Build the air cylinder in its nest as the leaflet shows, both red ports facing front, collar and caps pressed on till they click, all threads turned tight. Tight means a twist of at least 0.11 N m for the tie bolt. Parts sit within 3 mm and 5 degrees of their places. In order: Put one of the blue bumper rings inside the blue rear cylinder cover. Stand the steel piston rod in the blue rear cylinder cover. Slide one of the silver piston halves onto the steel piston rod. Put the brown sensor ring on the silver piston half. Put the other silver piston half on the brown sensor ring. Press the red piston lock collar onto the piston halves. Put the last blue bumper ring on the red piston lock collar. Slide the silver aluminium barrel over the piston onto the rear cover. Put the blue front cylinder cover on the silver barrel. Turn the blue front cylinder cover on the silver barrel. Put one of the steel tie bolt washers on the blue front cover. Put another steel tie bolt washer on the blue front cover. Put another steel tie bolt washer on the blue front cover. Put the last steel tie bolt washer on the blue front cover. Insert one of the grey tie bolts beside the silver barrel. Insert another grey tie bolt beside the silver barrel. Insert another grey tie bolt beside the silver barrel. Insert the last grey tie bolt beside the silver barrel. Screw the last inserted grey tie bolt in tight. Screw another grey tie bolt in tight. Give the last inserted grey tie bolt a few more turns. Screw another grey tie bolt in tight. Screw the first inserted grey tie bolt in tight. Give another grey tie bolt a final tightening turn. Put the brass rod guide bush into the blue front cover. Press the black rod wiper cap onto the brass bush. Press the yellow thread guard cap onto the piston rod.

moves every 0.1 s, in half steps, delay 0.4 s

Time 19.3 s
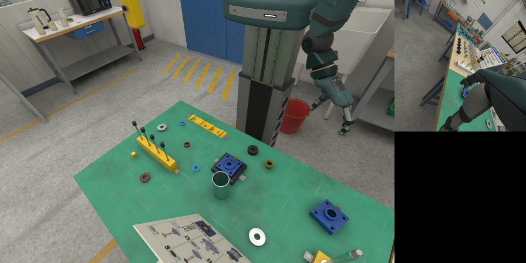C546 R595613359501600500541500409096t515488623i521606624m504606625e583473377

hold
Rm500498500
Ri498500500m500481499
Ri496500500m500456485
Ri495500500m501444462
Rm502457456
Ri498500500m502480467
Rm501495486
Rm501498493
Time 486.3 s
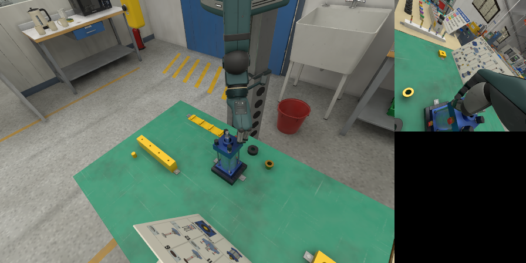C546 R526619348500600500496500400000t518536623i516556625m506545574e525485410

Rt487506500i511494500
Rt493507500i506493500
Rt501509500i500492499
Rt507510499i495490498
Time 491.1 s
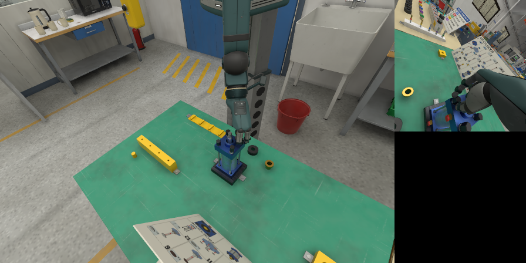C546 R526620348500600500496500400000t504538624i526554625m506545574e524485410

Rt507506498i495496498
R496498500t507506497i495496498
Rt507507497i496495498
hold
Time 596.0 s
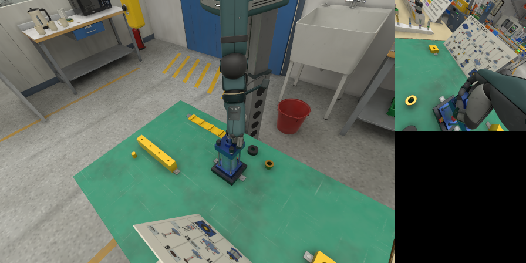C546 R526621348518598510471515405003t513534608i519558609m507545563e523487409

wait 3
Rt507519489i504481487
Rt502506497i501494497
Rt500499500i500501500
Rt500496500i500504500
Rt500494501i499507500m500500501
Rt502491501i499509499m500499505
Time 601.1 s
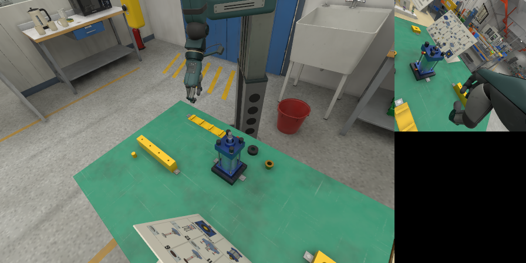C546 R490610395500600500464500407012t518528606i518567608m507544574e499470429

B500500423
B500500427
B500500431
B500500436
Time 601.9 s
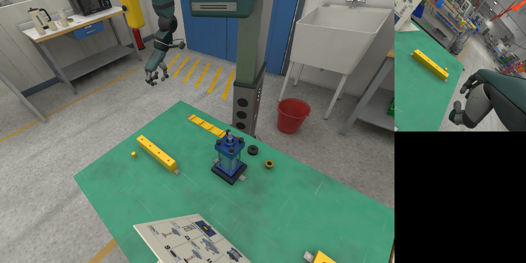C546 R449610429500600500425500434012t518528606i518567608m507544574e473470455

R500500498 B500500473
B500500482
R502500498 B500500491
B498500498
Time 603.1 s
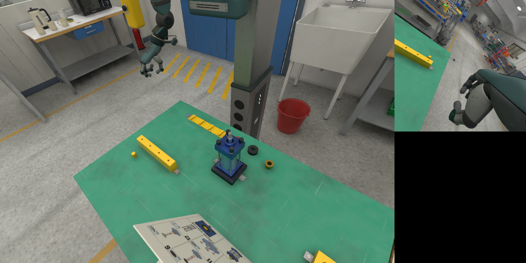C546 R442610447500600500413500451012t518528606i518567608m507544574e469470467

B448500497
B444500497
B439500496
B436500496
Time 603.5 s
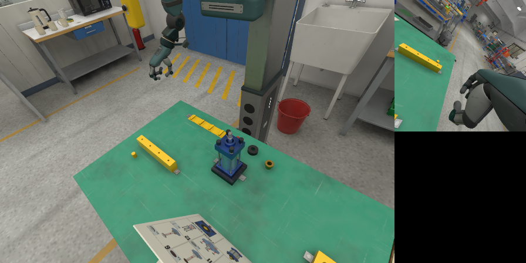C546 R455610437500600500412500452012t518528606i518567608m507544574e481470458

B433500496
B431500496
R500500500 B429500496
B427500496
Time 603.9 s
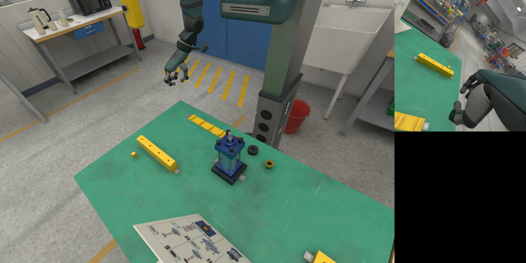C546 R474610422500600500412500453012t518528606i518567608m507544574e500470444

B427500496
B426501495
B426501495
B426500497
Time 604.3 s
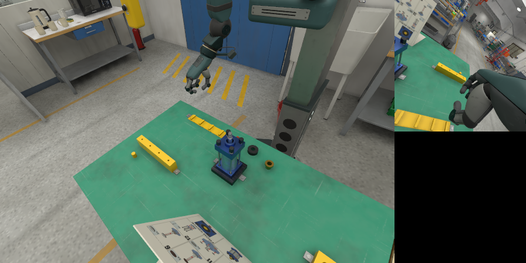C546 R496610404500600500411500454012t518528606i518567608m507544574e522470425

B428500498
B430500496
B433500496
B436500497
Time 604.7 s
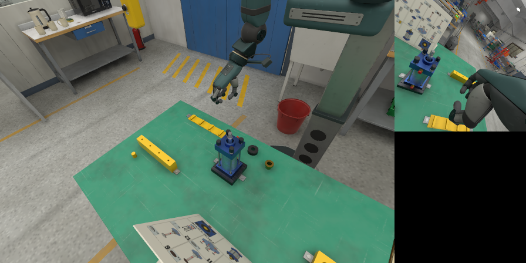C546 R520610384500600500411500455012t518528606i518567608m507544574e546470406

B439500496
B443500496
B447500497
B451500497
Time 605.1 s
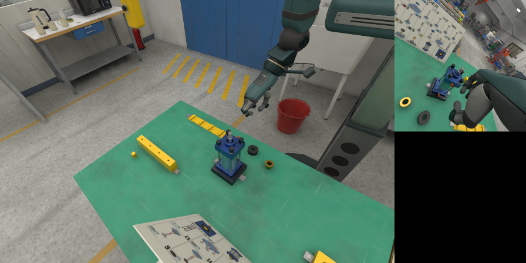C546 R542610365500600500410500456012t518528606i518567608m507544574e569470386

B457500497
B462500498
B468500499
B474500499
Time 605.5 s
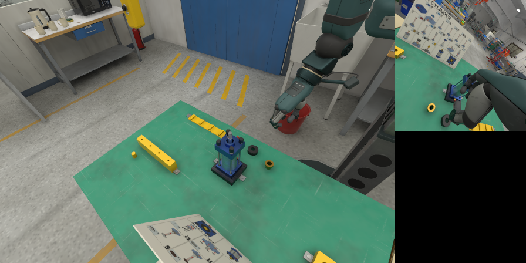C546 R558610352500600500410500456012t518528606i518567608m507544574e587470370

B480500499
B486500499
B492500500
hold
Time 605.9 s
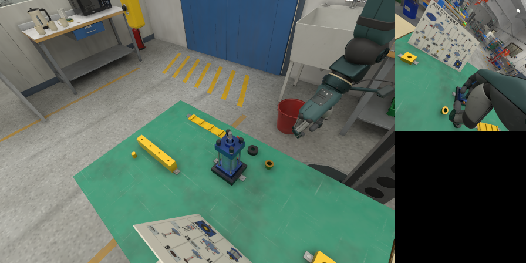C546 R570610341500600500410500457012t518528606i518567608m507544574e600470360

hold
hold
hold
hold
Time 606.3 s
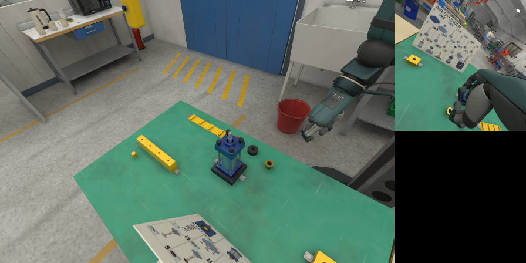C546 R575610337500600500410500457012t518528606i518567608m507544574e605470355

Rt500499501i500501502
Rt500494508i498507510
Rt501481517i497522517
Rt501470517i498529515
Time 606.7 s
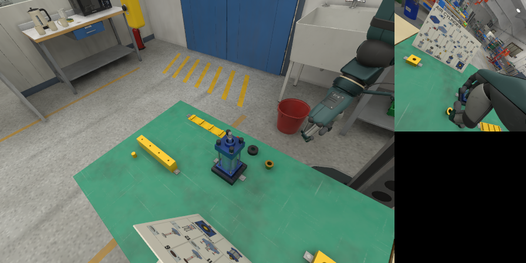C546 R575610337500600500410500457012t518528606i518567608m507544574e605470355

Rt498467509i500530506
Rt498478501
R500500502t497488498
Ri500503499
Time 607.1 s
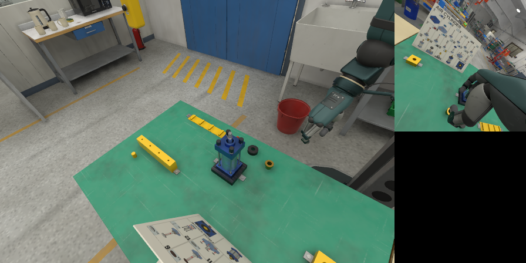C546 R575610337500600500410500457031t518517619i515581622m507544574e605470355

hold
R498500500t500506501i500495501
R482498502500502500500t500512502i500482502
R460498502500504500500t500515501
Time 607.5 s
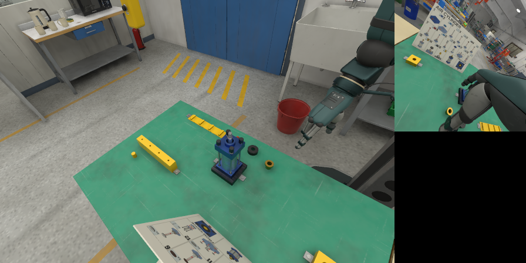C546 R575610337500600500410500457071t515488623i516605624m507544574e605470355

R444498503500506500500t500513500i500487500
R438498503500506500500t500510500i500489500
R438496503500506500500t500512500i500489500
R438496505500506500500t500513500i500488500
R438496505500506500500i500488500
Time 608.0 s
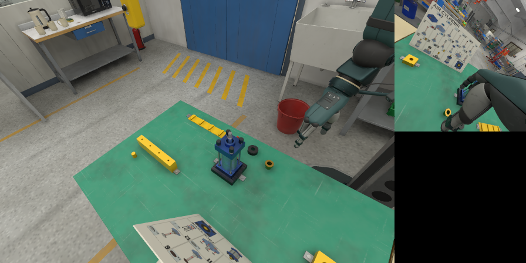C546 R571610337500600500409500459054t515498625i515591626m507544574e604470356

R438496503500506500500t500509500i500489500
R438496503500506500500t500509500i500495500
R440496505500504502500t500509500i500496500
R440498505500504502500t501507499i501490498m500500499
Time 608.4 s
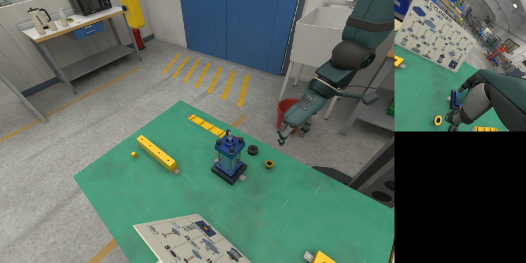C546 R558610337500600500407500463033t515513625i515578626m507544574e602471359

R440498505500504500500t500502500i500498500m499500500
R438496503500504500500t500509498i500491498
R440496503500504502500t499500500i499504501m500500501
R440496503500504502500
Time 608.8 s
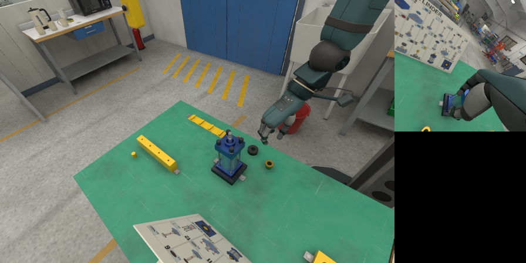C546 R544609338500600500406500467018t515524625i516568626m507544574e600474361

R440498505500504500500
R444496505500504500500
R452498503
R470498502500502502500
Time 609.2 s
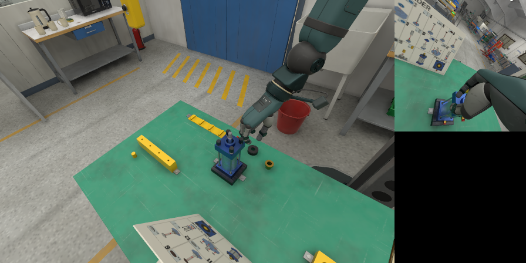C546 R533609338501600500405501469008t516530624i516562625m506544574e597478363

R488498502
hold
hold
R500516500
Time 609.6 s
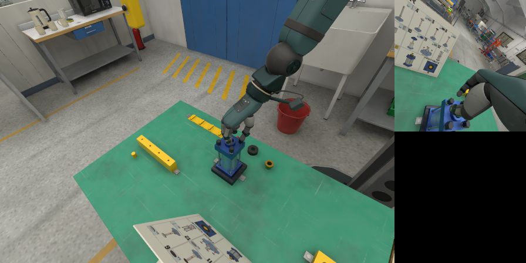C546 R520608339501600500404501472013t515527624i515566626m506544574e594483364

R498530500
R498538502
R498536502
R500530502
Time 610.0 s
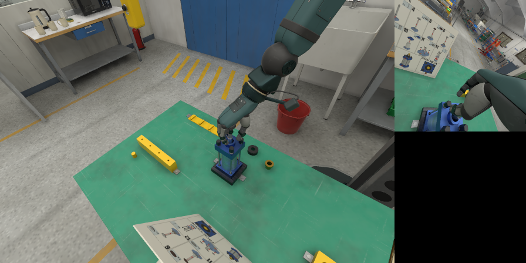C546 R517608339500600500404500472013t515527624i515566626m506544574e594484365

R500520500
R502510500
hold
hold
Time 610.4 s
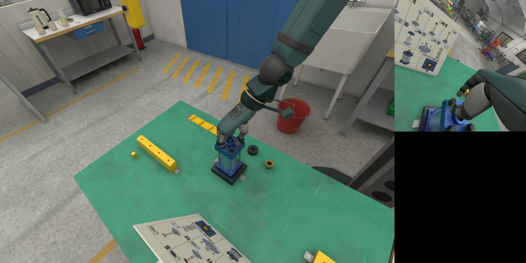C546 R517615339500600500404500472013t515527624i515566626m506544574e592490364

R500500500
Rt500505500i500494500
hold
Ri500494500
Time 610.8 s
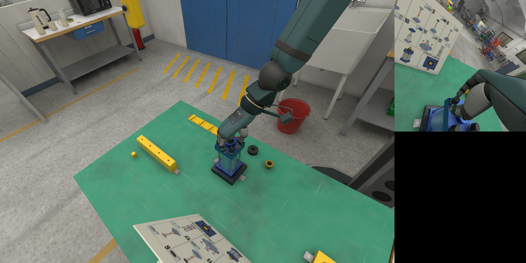C546 R517618339500600500404500472013t515527624i515566626m506544574e591492364

Rt500504500i501493500
Rt500504500i500498499
Rt500501500i500499499
Rt500505498i501492497m500500499
Rt501510497i502486496m500500497
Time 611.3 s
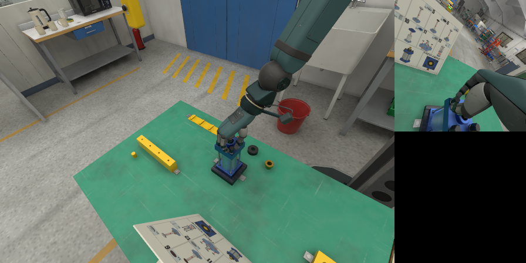C546 R517618339500600500404500472006t515531624i515561626m506544574e591492364

Rt502515495i503481494
Ri503483494m500500497
Rm500500497
Rm500500497
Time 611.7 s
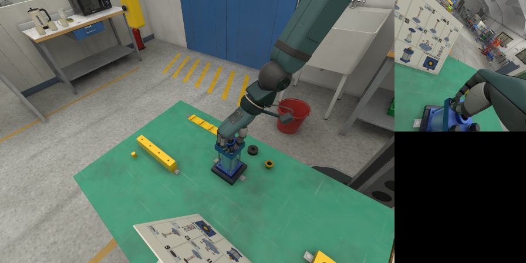C546 R517618339500600500404500472004t515533624i515560626m506544574e591492364

Rm500500497
Rm500500497
hold
Rm500500497
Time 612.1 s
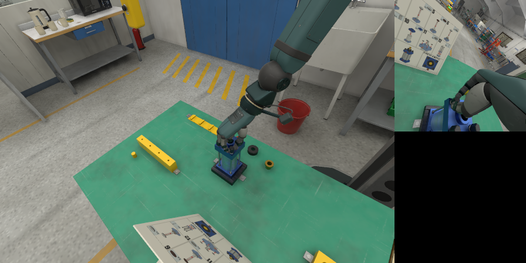C546 R517618339500600500404500472002t515534624i516558626m507544570e591493364

hold
Rm500500497
hold
hold
Rm500501498
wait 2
Rt501508497i501492497m500499502
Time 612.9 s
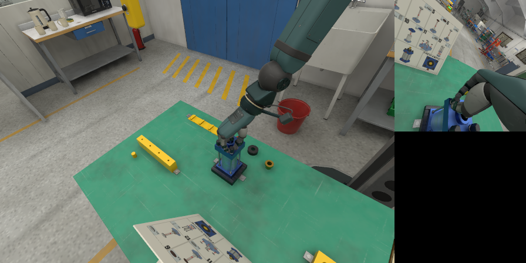C546 R517618339500600500404500472002t515534624i516558626m507544564e591493364

Rt500496500i500504500m500499503
Rt498495500i501504500m500499504
Rt495497500i506503500m500500503
Rt490501500i509499500m500500503
Rt489505500i510495500
Rt493507500i507494500m500500502
Rt501509500i501491499
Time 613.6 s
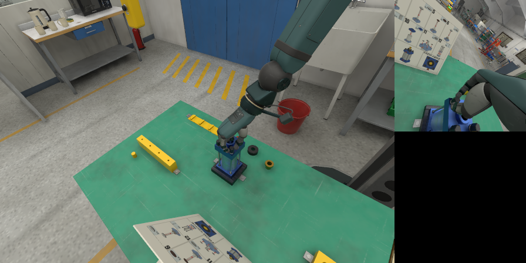C546 R517618339500600500404500472005t515532624i516560626m507544565e591493364

Rt509513498i495487496
Rt512515497i493484494m500500501
Rt513509498i494488496
Rt513509498i495489496
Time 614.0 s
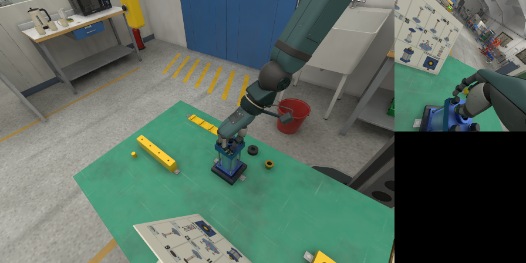C546 R517618339500600500404500472002t504534624i527558626m507544568e591492364

Rt513511497i496488495
Rt511513496
Rt510515494i497486493
Ri496485493m500500501
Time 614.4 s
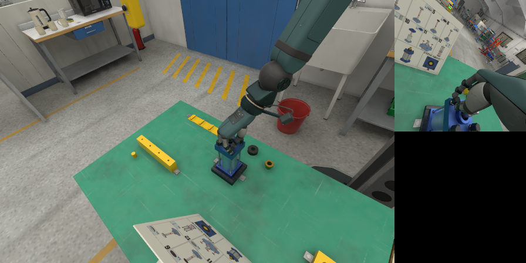C546 R517618339500600500404500472000t507537624i525554626m507544569e591492364

Rt509516493
hold
hold
Rt499499500i499501500
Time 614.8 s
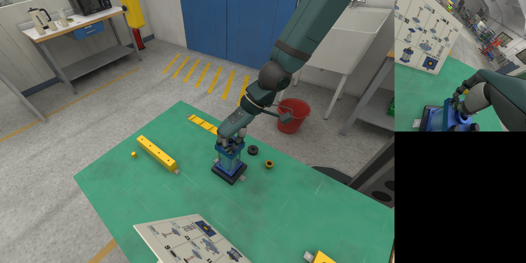C546 R517618339500600500404500472000t512535625i522557626m507544570e591492364

Rt498495500i499504500
Rt498495500i499505500
Rt496496500i503503500
Rt491500500i508500500
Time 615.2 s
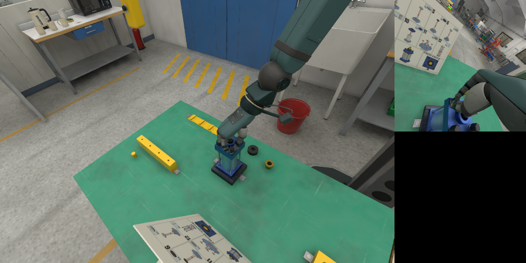C546 R517618339500600500404500472001t517534624i516558626m507544570e591493364

Rt488504500i512496500
Rt489506500i510494500
Rt496508499i504492499
Rt505512498i496488497
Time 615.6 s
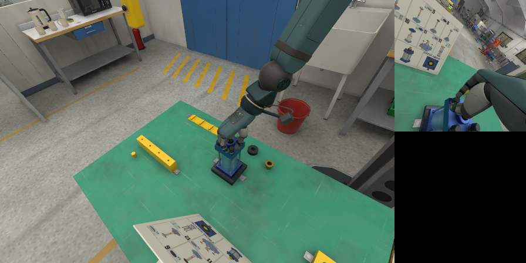C546 R517618339500600500404500472008t516530624i516562626m507544571e591492364

Rt512515497i493484495
Rt514510499i494489496
hold
Rt513510497
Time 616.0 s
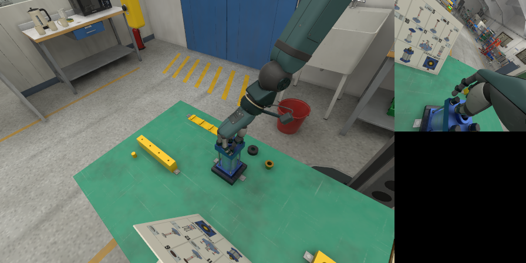C546 R517618339500600500404500472001t503534624i528557626m507544571e591492364

Ri496488495
Rt511513495i496487494
Rt511514494
Ri498485493
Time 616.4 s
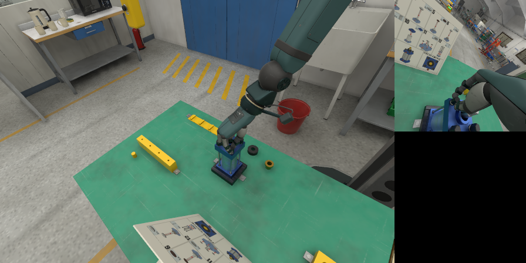C546 R517618339500600500404500472000t508537625i524554626m507544571e591492364

Rt509516493
Rt508517494
Rt502499500i498501500
Rt502497500i498503500
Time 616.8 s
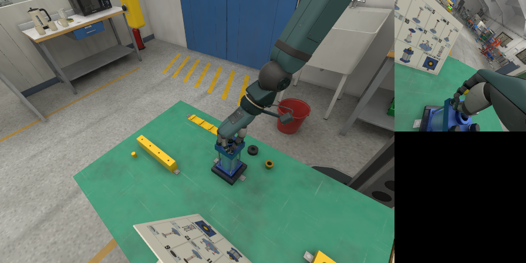C546 R517618339500600500404500472000t511535625i520557626m507544571e591492364

Rt501495500i498505500
Rt499496500i501503500
Rt494498500i506501500
Rt489502500i510497500
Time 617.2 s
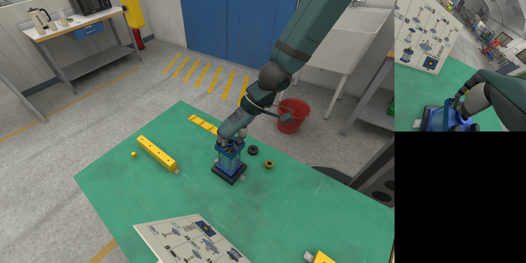C546 R517618339500600500404500472002t515534624i517558626m507544571e591492364

Rt488506500i511495500
Rt493507499i507493499
Rt502510499i500490498
Rt510514498i494486496
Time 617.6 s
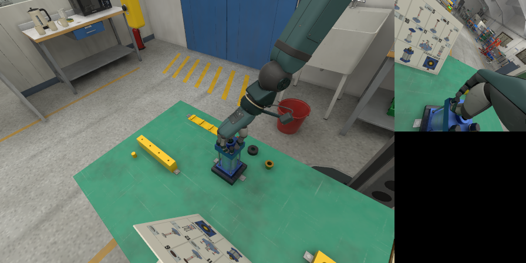C546 R517618339500600500404500472009t514530624i517562626m507544571e591492364

Rt512515497i493484494
Rt513509499i495489496
Rt512509498
Rt513510497i495489495
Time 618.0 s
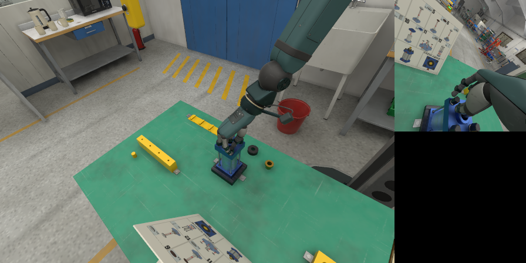C546 R517618339500600500404500472000t504536624i527555625m507544571e591492364

Rt512512496i495488494
Rt511513494i495487493
Rt511515494
hold
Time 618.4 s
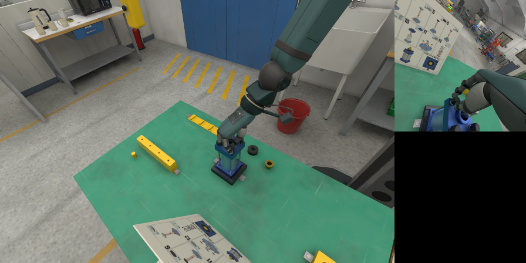C546 R517618339500600500404500472000t507538624i525553626m507544571e591492364

Rt509517494i500484494
hold
Rt502498499i498502500
Rt501495500i499504500
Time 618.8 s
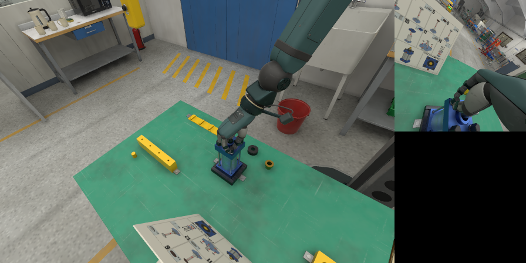C546 R517618339500600500404500472001t512535624i519557626m507544571e591492364

Rt499495500i499504500
Rt495497500i503502500
Rt490500500i508499500
Rt488504500i512496500
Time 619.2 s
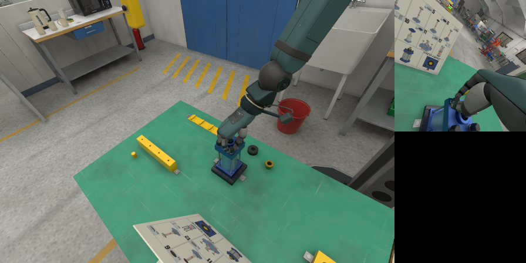C546 R517618339500600500404500472002t516534624i516558626m507544571e591492364

Rt491507500i509494500
Rt499509499i503492498
Rt507513498i496487496
Rt512515497i493484495
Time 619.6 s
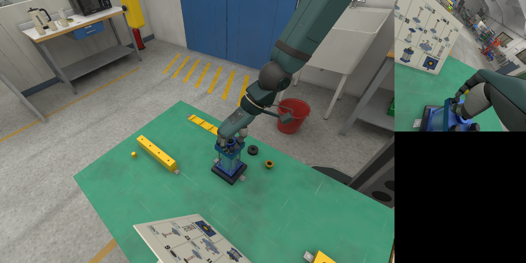C546 R517618339500600500404500472008t512530624i519562626m507544571e591492364

Rt513509498i494489496
hold
R500502502
Rt512512496i497488495
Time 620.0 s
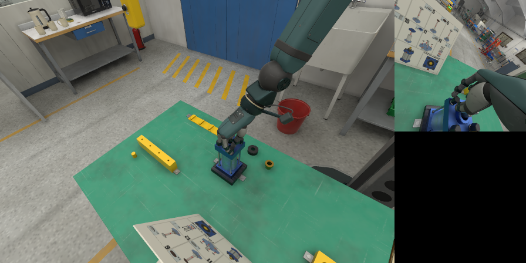C546 R517618339500600500404500472000t506538624i526554625m507544571e591492364

Rt512513495i497487494
Rt511514494
Rt511515494i497485493
Rt510516494
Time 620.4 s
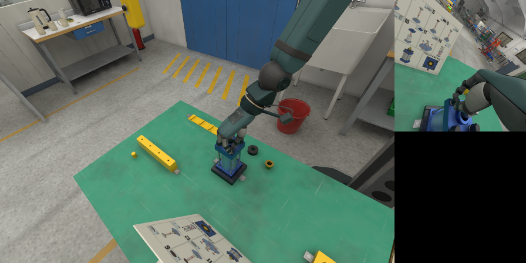C546 R517618339500600500404500472000t509536625i523555626m507544571e591492364

Rt509517494
Rt504499500i497502500
Rt503496500i497504500
Rt502495500i497505500
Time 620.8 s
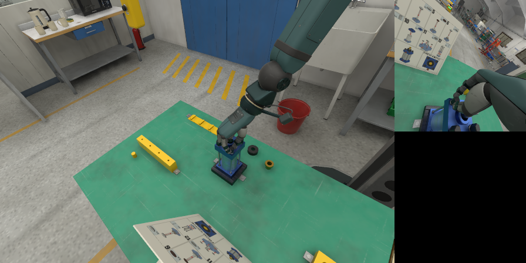C546 R517618339500600500404500472000t511535624i521556626m507544571e591493364

Rt498496500i501503500
Rt493499500i507501500
Rt488503500i511497500
Rt489506500i511494500
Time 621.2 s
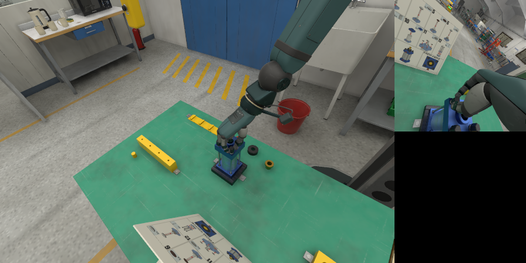C546 R517618339500600500404500472004t515533624i516560626m507544571e591493364

Rt494508499i505493499
Rt504511499i498489498
Rt510515497i493485495
Rt512515497i494485495
